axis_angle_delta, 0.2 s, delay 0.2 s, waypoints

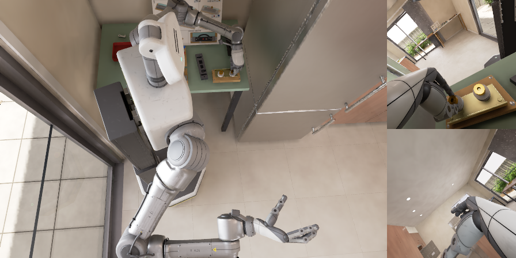R 313 -532 469, 96 24 13, 18 -91 37, 104, tips 9 -10 133, 25 112 135, 7 113 135, -11 113 131. L 558 258 57, 1 0 -100, 15 99 0, 8, tips 16 -34 133, 17 -67 135, 7 -48 68, -11 -47 60. Base. Camera -22 -415 1263, 16 32 -93, 92 -39 2

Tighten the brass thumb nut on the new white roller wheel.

right position: 0.0 0.0 0.0; rotation: -0.46 -0.82 0.35 0.1
left position: 0.1 0.1 0.1; rotation: -0.06 0.41 -0.91 1.2; gripper: 0.0; thumb: 0.1 -1.0 -0.2; index: 0.1 0.9 -0.3; middle: 0.0 0.0 0.0; ring: 0.0 0.0 0.0
base: 0.0 0.0 0.0
